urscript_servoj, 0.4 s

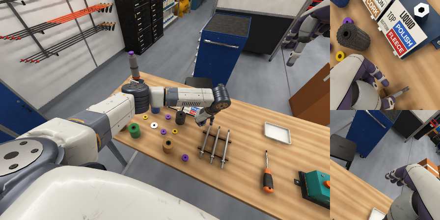R joints 99 32 -66 91 -113 98 -127, 610 -134 455, 0 0 -100, 100 0 0, 96, tips 15 -12 123, 21 106 124, 4 106 125, -13 107 122, -28 104 102. L joints 65 11 -82 76 58 -93 156, 567 -6 56, 9 -47 -88, 0 -88 47, 10, tips 15 -29 124, 15 -64 125, 6 -44 74, -10 -40 66, -21 -39 60. Torso joints 820. Base. Head 25 51. Camera 119 33 645, 57 27 -78, 43 -90 0
servoj([1.7326, 0.5625, -1.1557, 1.5951, -1.9765, 1.7112, -2.2230]) # right
rq_move(0) # right
set_thumb([0.015, -0.012, 0.123]) # right
set_index([0.021, 0.106, 0.124]) # right
set_middle([0.004, 0.106, 0.125]) # right
set_ring([-0.013, 0.107, 0.122]) # right
set_little([-0.028, 0.104, 0.102]) # right
servoj([1.1411, 0.1941, -1.4340, 1.3253, 1.0182, -1.6228, 2.7298]) # left
rq_move(228) # left
set_thumb([0.015, -0.029, 0.124]) # left
set_index([0.015, -0.064, 0.125]) # left
set_middle([0.006, -0.044, 0.074]) # left
set_ring([-0.010, -0.040, 0.066]) # left
set_little([-0.021, -0.039, 0.060]) # left
set_torso([0.820])
set_base([0.000, 0.000, 0.0000])
set_head([0.4411, 0.8882])

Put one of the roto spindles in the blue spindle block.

servoj([1.7331, 0.5616, -1.1558, 1.5952, -1.9765, 1.7116, -2.2223]) # right
servoj([1.1050, 0.1337, -1.4498, 1.2255, 0.9822, -1.5703, 2.7109]) # left
rq_move(229) # left
set_middle([0.006, -0.043, 0.074]) # left
set_ring([-0.010, -0.041, 0.066]) # left
